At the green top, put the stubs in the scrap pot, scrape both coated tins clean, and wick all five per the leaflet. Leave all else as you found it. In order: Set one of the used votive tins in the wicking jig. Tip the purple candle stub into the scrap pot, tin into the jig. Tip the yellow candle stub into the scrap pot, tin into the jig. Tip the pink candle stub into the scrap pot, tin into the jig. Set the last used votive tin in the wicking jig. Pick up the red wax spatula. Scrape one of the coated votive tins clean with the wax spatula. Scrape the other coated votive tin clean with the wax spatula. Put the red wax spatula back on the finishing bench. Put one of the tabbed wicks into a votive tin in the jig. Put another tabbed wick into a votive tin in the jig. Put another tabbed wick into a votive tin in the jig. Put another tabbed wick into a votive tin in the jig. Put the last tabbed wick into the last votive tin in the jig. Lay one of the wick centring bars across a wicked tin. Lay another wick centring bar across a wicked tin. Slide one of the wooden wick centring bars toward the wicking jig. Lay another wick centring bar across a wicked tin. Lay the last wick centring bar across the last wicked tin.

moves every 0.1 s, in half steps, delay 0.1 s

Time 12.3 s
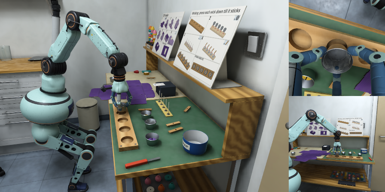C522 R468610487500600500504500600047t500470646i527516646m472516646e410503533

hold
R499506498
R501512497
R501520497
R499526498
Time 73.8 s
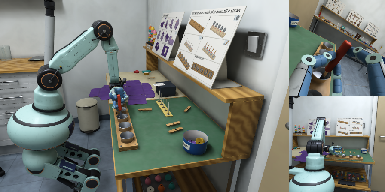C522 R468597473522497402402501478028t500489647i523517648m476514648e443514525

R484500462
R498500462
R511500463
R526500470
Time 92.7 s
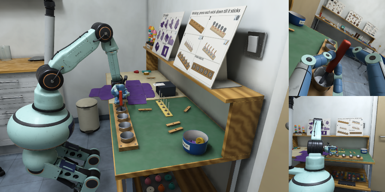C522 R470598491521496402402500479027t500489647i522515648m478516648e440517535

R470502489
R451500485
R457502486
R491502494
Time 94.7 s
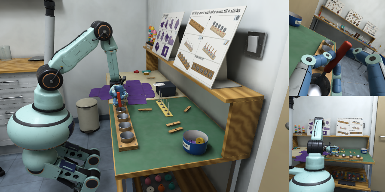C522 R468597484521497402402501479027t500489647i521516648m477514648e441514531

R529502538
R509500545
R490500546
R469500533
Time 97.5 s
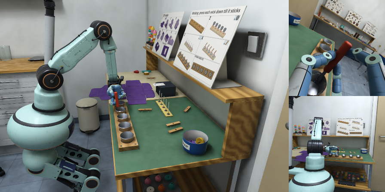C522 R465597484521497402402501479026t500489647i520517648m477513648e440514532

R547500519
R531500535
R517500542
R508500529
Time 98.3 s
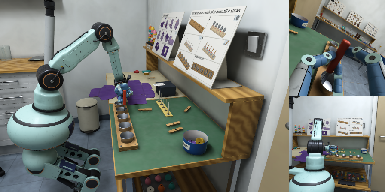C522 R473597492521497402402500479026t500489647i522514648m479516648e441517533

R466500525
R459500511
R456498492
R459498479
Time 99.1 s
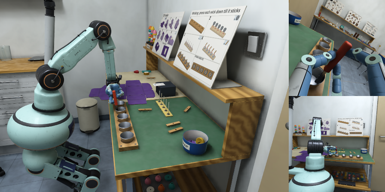C522 R461597488522496402402501478026t500489647i520517648m477513648e438514535

R535500476
R544500490
R543500507
R539500522
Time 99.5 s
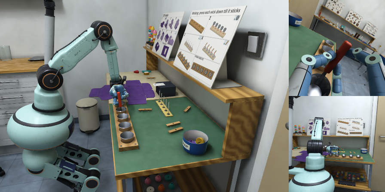C522 R469597484521497402402501479026t500489647i520516648m477514648e441515531

R528500534
R514500541
R495500542
R480500538
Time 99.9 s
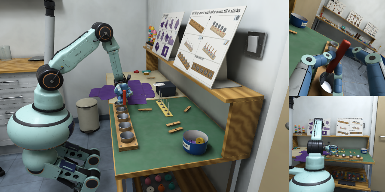C522 R473597491521497402402500479026t500489647i522514648m478516648e441516533

R466500525
R456500510
R454500493500500500500
R459500479
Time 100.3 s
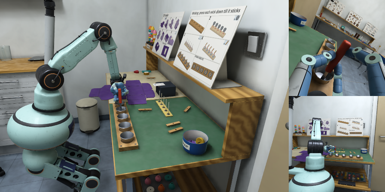C522 R466597496522496402402500478026t500489647i521515648m478515648e438516537

R472500466
R488500457
R505500458
R521500464
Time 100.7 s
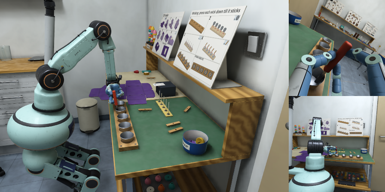C522 R461597488522496402402501478026t500489647i520517648m477513648e438514535

R535500476
R544500490
R545500506
R541500521
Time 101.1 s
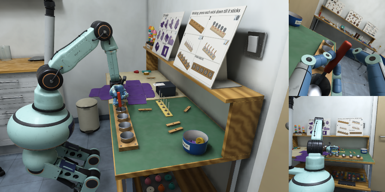C522 R469597484521497402402500479026t500489647i520516648m477514648e441515531

R528500534
R514500541
R495500542
R479500536
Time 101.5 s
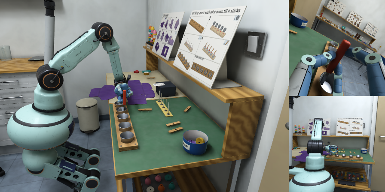C522 R473597491521497402402500479026t500489647i522514648m479516648e441516533

R465500526
R455500512
R454500493
R461500478
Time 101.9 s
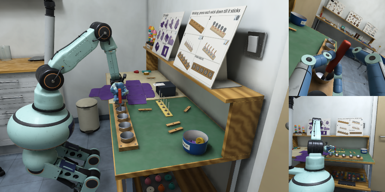C522 R465597496522496402402500478026t500489647i521515648m478515648e438516537

R474500465
R486500459
R505500461
R521500464
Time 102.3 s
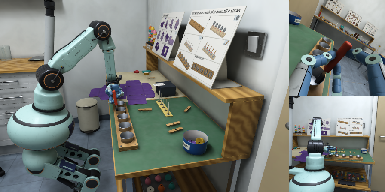C522 R461597488522496402402501478026t500489647i520517648m477513648e438514535

R536500475
R544500490
R543500507
R541500521
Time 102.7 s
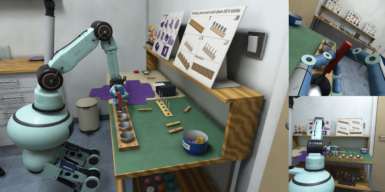C522 R469597484521497402402500479026t500489647i520516648m478514648e441515531

R528500534
R514500541
R495500542
R479500536
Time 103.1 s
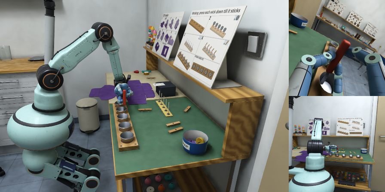C522 R473597491521497402402500479026t500489647i521514648m479516648e441516533

R465500526
R456500510
R456500492
R459500479
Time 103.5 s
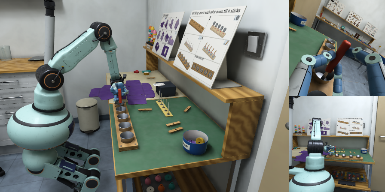C522 R466597496522496402402500478026t500489647i521515648m478515648e438516537

R472500466
R486500459
R505500458
R521500464
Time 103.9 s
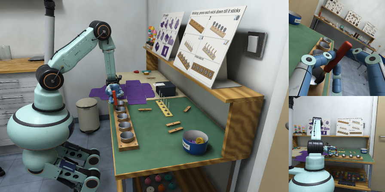C522 R461597488522496402402501478026t500489647i519517648m477513648e438514535

R535500476
R541500489
R527500496
hold
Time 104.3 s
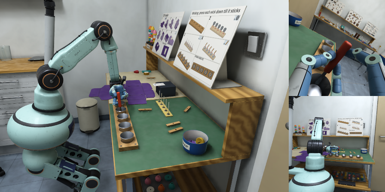C522 R468597484521497402402500479026t500489647i520516648m477514648e441515531

R502500499
hold
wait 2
R519500514
R536500531
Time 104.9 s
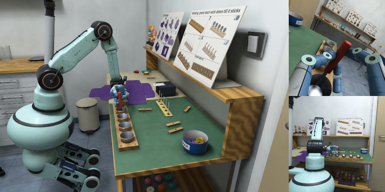C522 R468597484521497402402500479026t500489647i520516648m478514648e441515531

R527500542
R507500549
R481500542
R460500530
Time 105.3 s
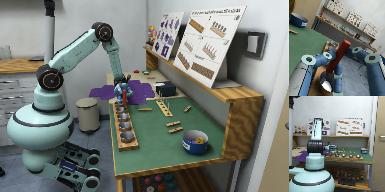C522 R473597492521497402402500479026t500489647i521514648m479516648e441517534

R450500508
R449500486
R460500467
R478500454
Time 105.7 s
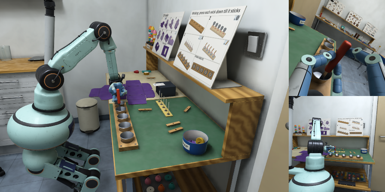C522 R463597494522496402402500478026t500489647i520516648m478514648e438515537

R505498451
R528500459
R546500478
R553500500
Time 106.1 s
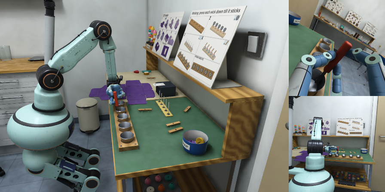C522 R463597485521497402402500479026t500489647i519517648m477513648e440514532

R546500522
R534500540
R511500548
R488500547
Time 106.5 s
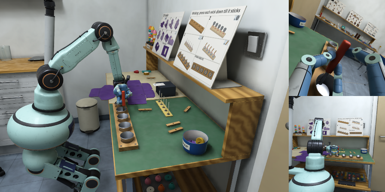C522 R473597489521497402402500479026t500489647i521515648m479516648e441516532

R467500533
R451500517
R447500493
R455500473
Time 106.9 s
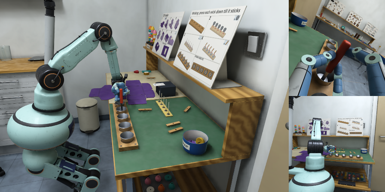C522 R467597496522496402402500478026t500489647i521515648m478515648e438516537

R475500456
R495500450
R519500458
R540500470
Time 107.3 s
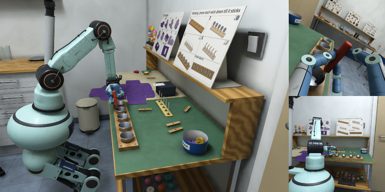C522 R461597488522496402402501478026t500489647i519517648m477513648e438514535

R552500491
R551500514
R538500535
R520500547
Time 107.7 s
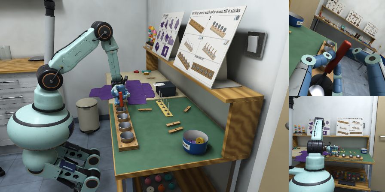C522 R471597485521497402402500479026t500489647i520515648m478515648e441515531

R497500548
R474500540
R455500523
R446500503
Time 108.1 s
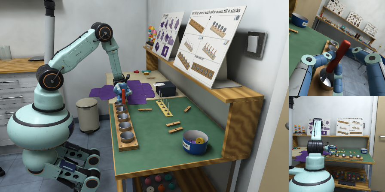C522 R471597495521497402402500479026t500489647i521515648m479516648e440517536

R451500478
R464500462
R489500452
R513500452
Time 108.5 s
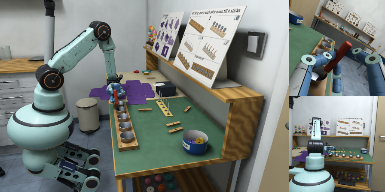C522 R461597491522496403402500478026t500489647i519517648m477513648e437515537

R534500465
R549500483
R552500508
R546500529
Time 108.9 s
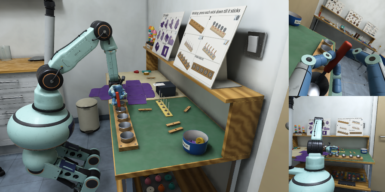C522 R467597484521497402402500479026t500489647i519517648m477513648e441515531

R527500542
R504500548
R479500544
R461500532
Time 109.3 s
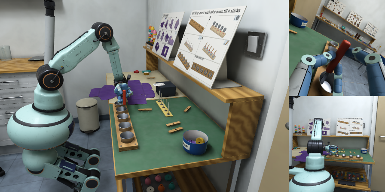C522 R473597492521497402402500479026t500489647i521514648m479516648e441517534

R450500508
R448500485
R462500465
R480500453
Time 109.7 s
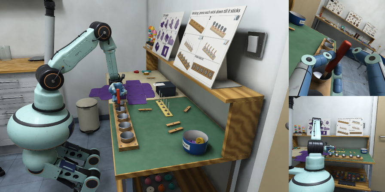C522 R463597494522496402402500478026t500489647i520516648m478514648e437515537

R504498453
R526500460
R546500478
R554500497
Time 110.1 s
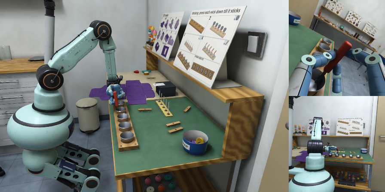C522 R463597485521497402402500479026t500489647i519517648m477513648e440514532

R546500522
R534500540
R511500548
R489500544
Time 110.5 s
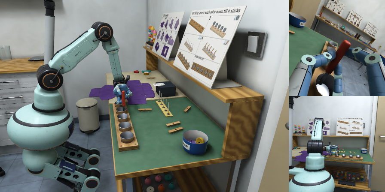C522 R473597489521497402402500479026t500489647i521515648m479516648e441516532

R469500521
R458500499
R470500491
hold
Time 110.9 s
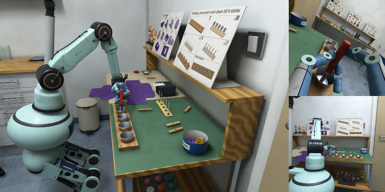C522 R468597494522496402402500478026t500489647i521515648m479515648e439516536

hold
hold
R500486500
R502472499
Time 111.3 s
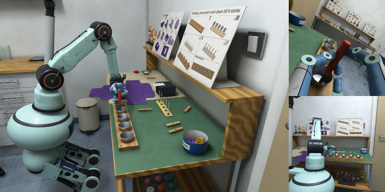C522 R466597493521497402402500479026t500489647i521515648m479515648e439516536

R509462492505502497500
R520460479514502493500
R542474455529504485500
R561496434540506477500
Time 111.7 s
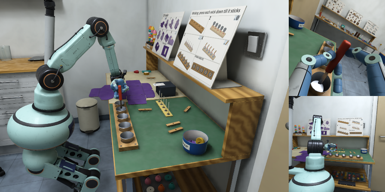C522 R469590491520501402402504480026t500489647i521515648m479515648e435508531

R570514418548508472500
R568522408555510470500
R552524399556512472500
R539524391554516473500
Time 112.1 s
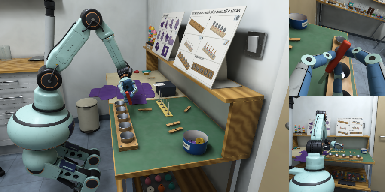C522 R482593474517530406404528492026t500489647i521515648m478515648e431498515

R533526388554520473500
R532528384555524474500
R529528383553526478500
R529526383552530481500
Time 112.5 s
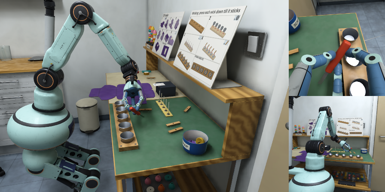C522 R490599450513562423413544521026t500489647i521515648m478515648e427493499

R531526382554534483500
R531526382550534485500
R525528381548536489500
R514528379549540491500
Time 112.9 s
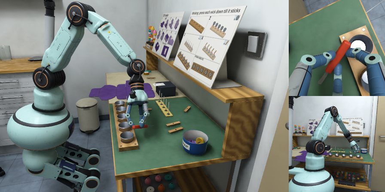C522 R496606425506586449428539557026t500489647i521515648m478515648e431496484

R496526384547540494500
R483526386547540497500
R479530403539534500500
R480534421532528500500
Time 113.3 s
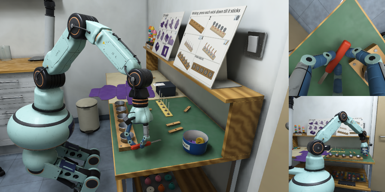C522 R495612400499598482451515586026t500489647i521515648m478515648e437510461

R486532454519518499500
R493530478507508500500
R499522496
R500514500
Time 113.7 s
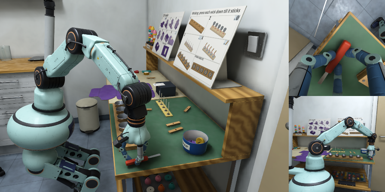C522 R492619389497600499464500593026t500489647i521515648m478515648e439521448

hold
hold
hold
Rt500510495i501499499m499499499
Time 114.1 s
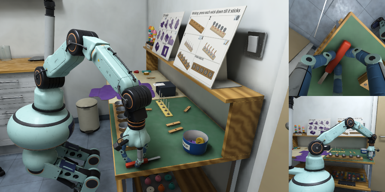C522 R492620389497600498464501593026t500489647i521515648m478515648e439522447

Rt500499500i499500500m501500500
Rt500498500i502500500m498501500
Rt500495500i504500500m496500500
Rt500485499i509502499m492502499
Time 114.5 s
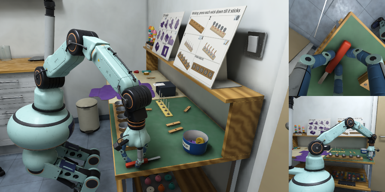C522 R492620389497600498464501593029t500487647i521517648m478517648e439522447

Rt500484499i508501499m492501499
Rt500489500i503499499m497499499
Rt500497500i497496499m503496499
Rt500501500i495496500m506496500
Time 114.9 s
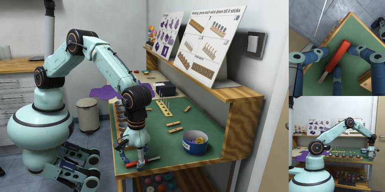C522 R492620389497600498464501593047t500472646i528517647m471517647e439522447

hold
Rt500501500i497498500
hold
hold
hold
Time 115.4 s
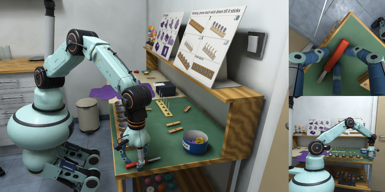C522 R492620389497600498464501593038t500473646i523513647m477514647e439522447

R500494500t500488500i511506500m490506500
R500486500t500485500i513508500m487507500
R500474500i512507500
R500468500
R500472500t500498500
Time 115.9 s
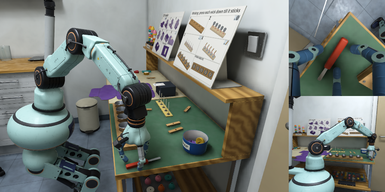C522 R492617389497600498464501593062t500460647i534520647m466519647e439520448

R500482500
R500490500
hold
hold
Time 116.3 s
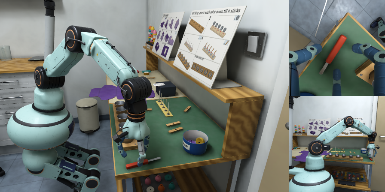C522 R492613389497600498464501593067t500459646i536521647m464521647e438519449

hold
Rt500497501i502501501m498501500
Rt500488503i510506502m490506502
Rt500477503i523513502m478513502
Rt500466500i529516500m474515501
Rt500472498i525514498m475515498
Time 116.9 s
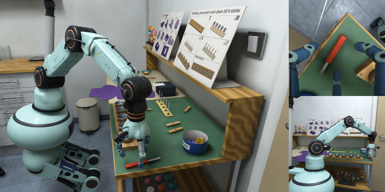C522 R492613389497600498464501593089t500447649i545526649m455526649e438519449

Rt500483497i516509497m484510497
Rt500492498
hold
Rt500499499
